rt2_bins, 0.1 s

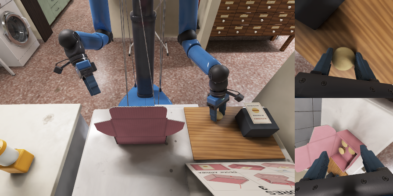R 542 -199 195, 60 37 -71, -56 -44 -70, 75. L 562 359 33, 31 21 -93, 56 -83 0, 51. Base. Camera 972 16 673, -63 0 -77, 1 100 -1

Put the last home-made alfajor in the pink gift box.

0 128 128 128 128 128 128 52 128 128 134 128 128 128 118 128 128 128
